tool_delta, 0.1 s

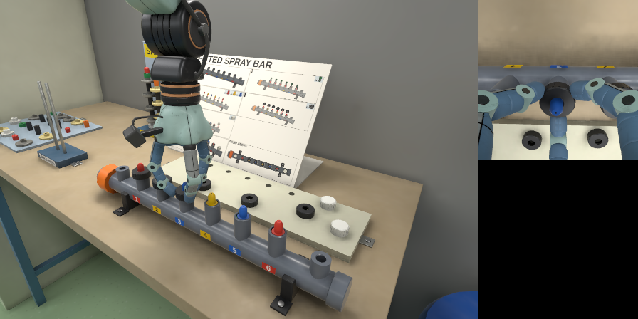R -91 262 428, -1 100 -8, -41 6 91, 29, tips 0 -23 146, 20 10 145, -19 11 145. Base. Camera 353, 0 43 90, 100 -1 0

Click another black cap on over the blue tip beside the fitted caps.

R500500496500500500485t500511496i486493494m512493495 B500500500
